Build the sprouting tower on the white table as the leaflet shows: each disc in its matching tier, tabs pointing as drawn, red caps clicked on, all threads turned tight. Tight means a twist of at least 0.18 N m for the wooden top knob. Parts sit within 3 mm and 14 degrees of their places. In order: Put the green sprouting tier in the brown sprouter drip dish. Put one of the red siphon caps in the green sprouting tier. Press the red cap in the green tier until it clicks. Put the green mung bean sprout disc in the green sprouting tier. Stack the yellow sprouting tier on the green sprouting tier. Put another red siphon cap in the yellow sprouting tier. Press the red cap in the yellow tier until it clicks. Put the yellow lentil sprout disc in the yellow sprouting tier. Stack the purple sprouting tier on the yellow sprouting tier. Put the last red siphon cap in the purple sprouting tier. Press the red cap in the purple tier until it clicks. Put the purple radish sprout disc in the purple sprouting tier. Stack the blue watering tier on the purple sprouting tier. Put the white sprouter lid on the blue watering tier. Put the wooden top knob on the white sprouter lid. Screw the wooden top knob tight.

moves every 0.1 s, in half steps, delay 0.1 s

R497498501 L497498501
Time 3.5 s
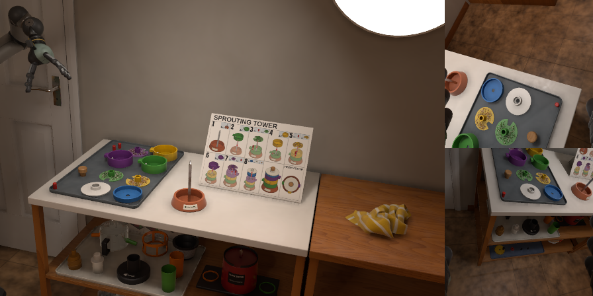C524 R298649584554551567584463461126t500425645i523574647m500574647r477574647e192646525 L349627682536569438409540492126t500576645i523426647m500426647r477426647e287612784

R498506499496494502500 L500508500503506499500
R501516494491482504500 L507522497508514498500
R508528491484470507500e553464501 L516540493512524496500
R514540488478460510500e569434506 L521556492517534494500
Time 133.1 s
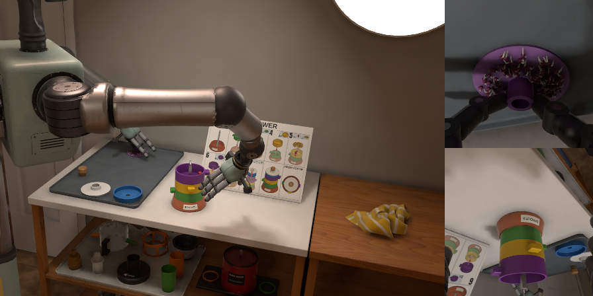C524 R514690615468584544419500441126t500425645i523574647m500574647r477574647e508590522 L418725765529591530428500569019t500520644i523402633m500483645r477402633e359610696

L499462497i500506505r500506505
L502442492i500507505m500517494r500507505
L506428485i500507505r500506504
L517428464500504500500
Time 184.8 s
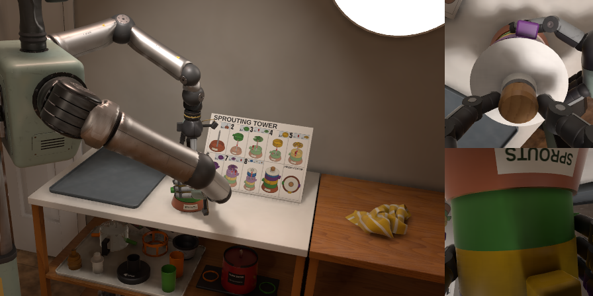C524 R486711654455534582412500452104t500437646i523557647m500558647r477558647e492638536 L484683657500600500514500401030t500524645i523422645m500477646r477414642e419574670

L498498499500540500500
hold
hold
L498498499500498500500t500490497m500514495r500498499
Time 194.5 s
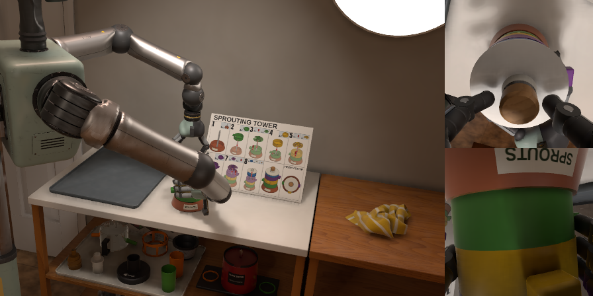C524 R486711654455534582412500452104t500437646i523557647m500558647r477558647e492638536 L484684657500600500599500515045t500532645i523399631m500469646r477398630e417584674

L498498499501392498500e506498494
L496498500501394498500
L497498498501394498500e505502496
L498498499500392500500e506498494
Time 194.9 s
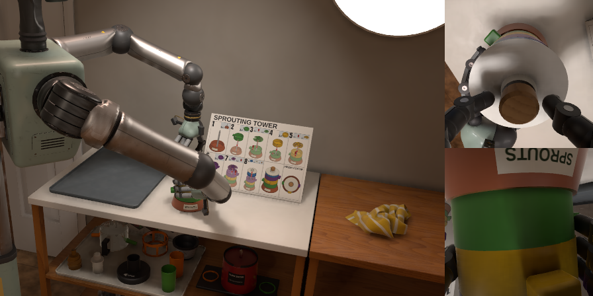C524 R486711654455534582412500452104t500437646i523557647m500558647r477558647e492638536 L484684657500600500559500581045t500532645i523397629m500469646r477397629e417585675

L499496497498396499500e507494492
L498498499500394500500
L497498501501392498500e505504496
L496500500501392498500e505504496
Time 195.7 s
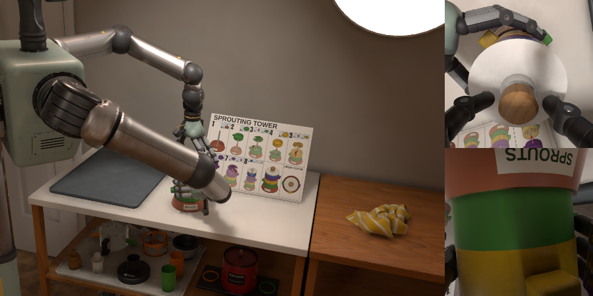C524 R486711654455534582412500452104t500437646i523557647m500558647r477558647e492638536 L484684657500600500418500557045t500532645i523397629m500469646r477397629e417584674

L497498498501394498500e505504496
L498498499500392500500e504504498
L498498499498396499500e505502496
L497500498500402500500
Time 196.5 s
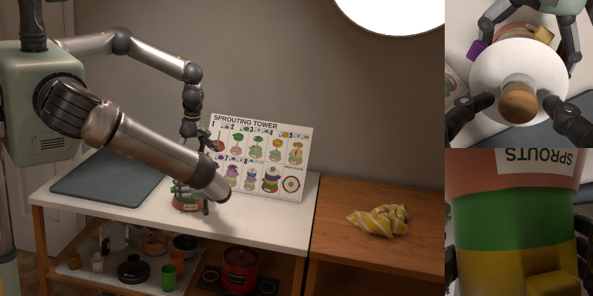C524 R486711654455534582412500452104t500437646i523557647m500558647r477558647e492638536 L484684657500600500422500437045t500532645i523397629m500469646r477397629e417586675

hold
L498498499500500500500
Lt500497500m500503500
L498498499500502500500t500494500m500507500
L498498496500506500500t500490500m500510500
L497498498500506500500t500497500i500501501m500504500r500501501
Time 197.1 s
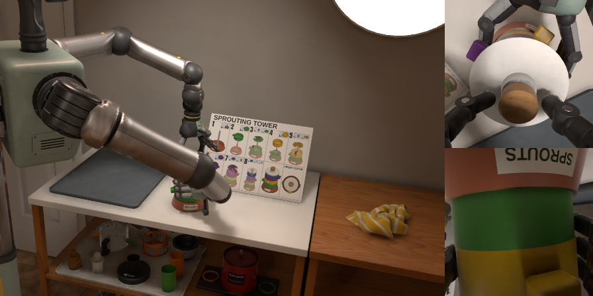C524 R486711654455534582412500452104t500437646i523557647m500558647r477558647e492638536 L484684657500600500422500438041t500530645i523397629m500471646r477397629e417586675

L498498499500504500500t500491498i500505504m500513496r500504503
L498498499500504500500t500486495i500506505m500524491r500506505
L497498498500528500500t500481493i500506505m500529488r500506505
L497498498500570500500i500506505r500506505
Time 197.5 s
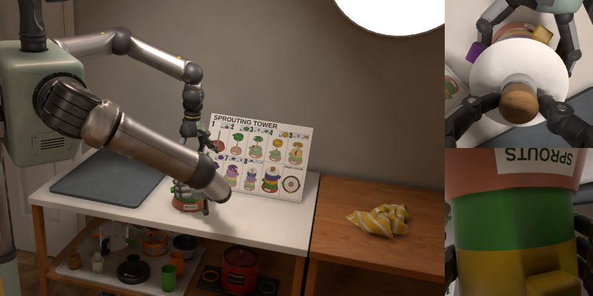C524 R486711654455534582412500452104t500437646i523557647m500558647r477558647e492638536 L484684657500600500419500441031t500525644i523401632m500477646r477401632e417586675

L497498498500598500500t500481493i500506505m500529488r500506505e510476487
L497496498502608501500i500507505r500507505
L498496499501610503500i500507504r500507505
L498496499499608502500i500507504r500504503
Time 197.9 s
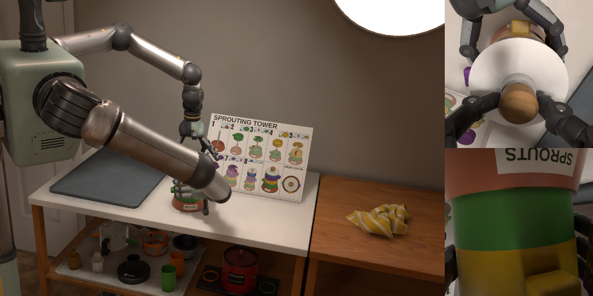C524 R486711654455534582412500452104t500437646i523557647m500558647r477558647e492638536 L484684657500600500400500501029t500524644i523407637m500477646r477407637e418581674

L498496499500608500500i500507504r500504502e509474485
L497496498500608500500i500507504r500502501
L497496498499608502500i500507504r500501500e510490487
L498496499501608503500i500506503r500503502
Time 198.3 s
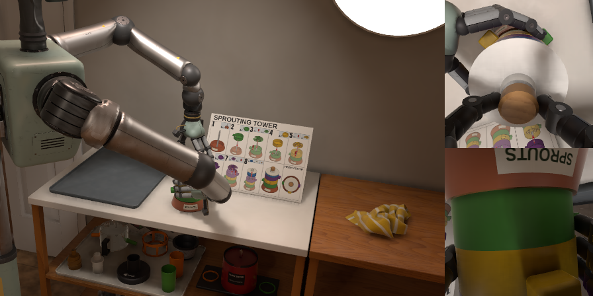C524 R486711654455534582412500452104t500437646i523557647m500558647r477558647e492638536 L484684657500600500432500573029t500524644i523416642m500477646r477413641e419575671

L497496498502610501500e506502494
L497496498500608500500r500504502e502510501
L497496498500608500500t500481493i500502501r500501500e503506499
L497496498502610501500e506500494
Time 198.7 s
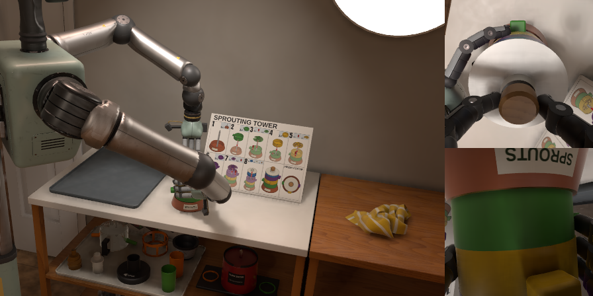C524 R486711654455534582412500452104t500437646i523557647m500558647r477558647e492638536 L484684657500600500505500600029t500524644i523421645m500477646r477416643e419575671

L497496498502610501500i500501500r500502501e505502496
L497496498500608500500
L497496498500610500500r500504502e505502496
L497496498502608501500e505504496
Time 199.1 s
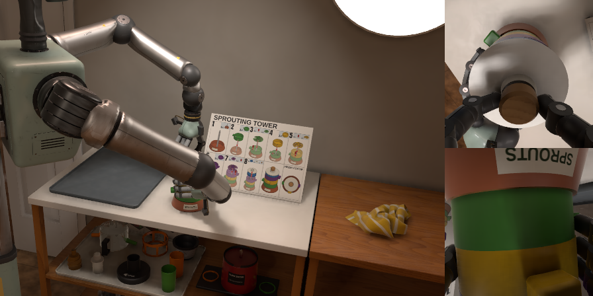C524 R486711654455534582412500452104t500437646i523557647m500558647r477558647e492638536 L484684657500600500576500565029t500524644i523423645m500477646r477418643e419574671

L498496499500610500500e504506498
L498496499500608500500e504506498
L497496498500610500500r500502501e504504498
L497496498500610500500e505502496
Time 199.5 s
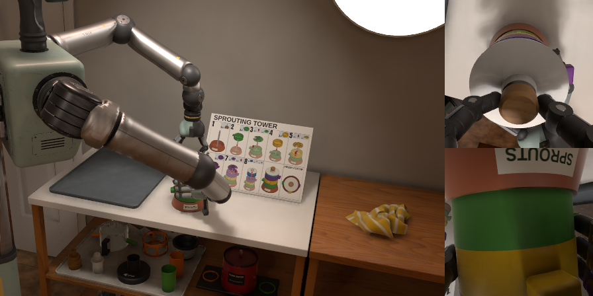C524 R486711654455534582412500452104t500437646i523557647m500558647r477558647e492638535 L484684657500600500600500491029t500524644i523422645m500477646r477420644e419575671

L497496498502610501500e505502496
L497496498502610501500e506500494
L497496498500612500500e505502496
L498498499499612502500
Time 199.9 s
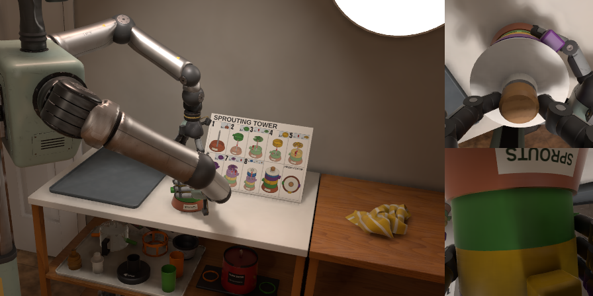C524 R486711654455534582412500452104t500437646i523557647m500558647r477558647e492638535 L484684657500600500562500422028t500524644i523422645m500478646r477422645e419575671

L498498499500586500500
L498498499500542500500
hold
hold
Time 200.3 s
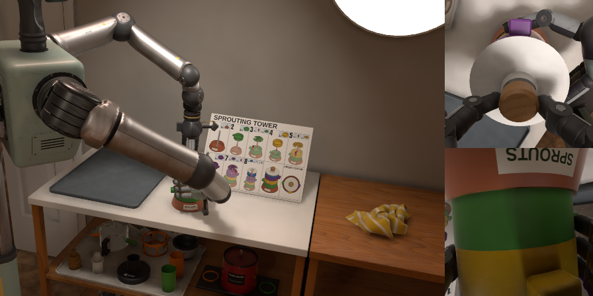C524 R486711654455534583412500453104t500437646i523557647m500558647r477558647e492638535 L484684657500600500508500400029t500524644i523422645m500478646r477422645e419572669

Rt500513502i500496501m500493501r500493501 L501496498t500485495m500521492
Rt500504501i500498500m500498500r500498500 Lt500495499m500508498
Rt500499500i500501500m500501500r500501500 L501496498t500501500m500500501
Lm500499500
Rt500499500i500501500m500501500r500501500 Lt500501500
Ri500501500m500501500r500501500 L501494498m500500499
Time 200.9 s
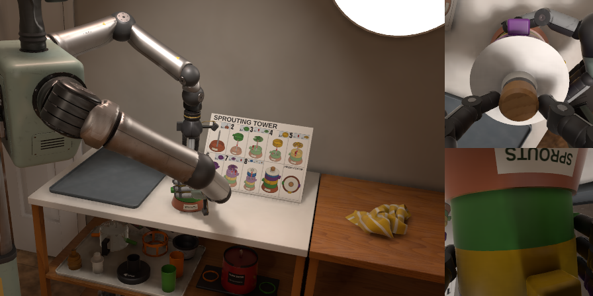C524 R486711655455534582412500452107t500435645i523558647m500560647r477559647e492638535 L484684657500600500507500400033t500526644i523422645m500475647r477422645e420572669

Rt500498500i500503500m500503500r500503500 L498478499500492500500t500503500m500498500
Rt500494500i500509500m500507500r500507500 L495460501501484498500t500507500i500492496m500494500r500492496
Rt500492500i500512500m500509500r500509500 L478452513501480494500t500513500i500486492m500489500r500486492
R499496495i500512500m500511500r500511500 L459456529499478490500t500513500i500486492m500488500r500486492
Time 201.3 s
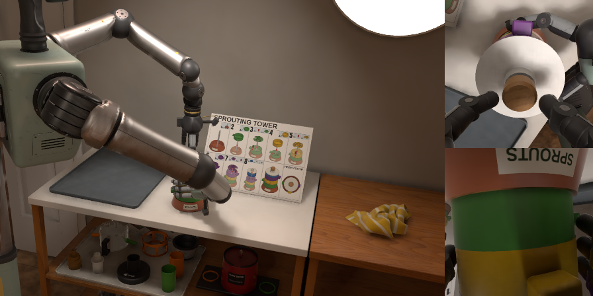C524 R486711655455534582412500452116t500431645i523563647m500565647r477564647e492638536 L484678657501600500514500401040t500530645i523419643m500472646r477418644e418570670

R507494481i500508500m500507500r500507500 L443464545499476486500t500513500i500487492m500488500r500487491
R516490465t500497500m500504500r500504500 L431474552500476484500t500512500i500490493m500488500r500489492
R523488453 L429478553503478483500t500510500i500492494m500489500r500491492
R527486446 L431480552503478483500i500493495e400510554
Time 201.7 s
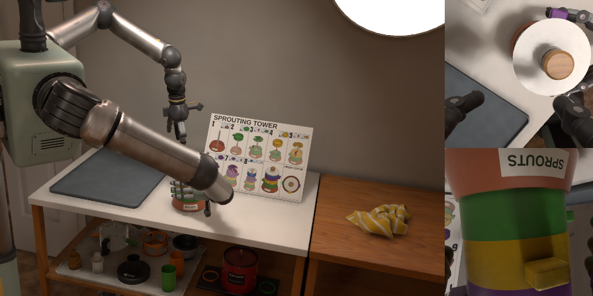C524 R488710650455535582412500452126t500426645i523574647m500574647r477573647e494637532 L472671667511599502531498405068t500544645i523404634m500458647r477402633e401565681

R529486443 L432480551502478485500i500495496m500496500r500497497e398524551
R529484443 L437482546504480486500e404526540
R530478441 L450486537504484489500e423524528
R533470438 L467488524502490492500t500501500i500497497e450524517
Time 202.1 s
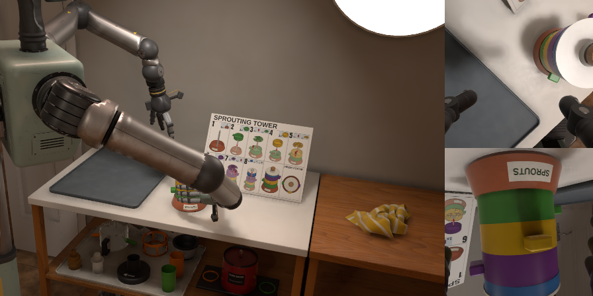C524 R495707638455535582412500452126t500424645i523574647m500574647r477574647e498633522 L458667678522597507545496411078t500549645i523400631m500452647r477401632e378568692

R535460434 L482494510i500496496e476516509
R535456434 Li500496496r500496496
R526462448 Li500496496
R519470465
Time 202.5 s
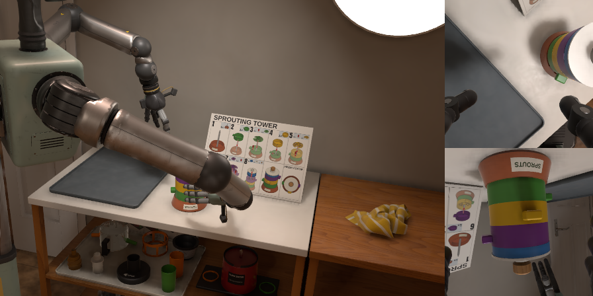C524 R502699625455535582412500452126t500424645i523574647m500574647r477574647e502626510 L455666681524597508548495412079t500549645i523401632m500452647r477400632e370572695

R506484482 L498498499i500496496
hold
hold
hold
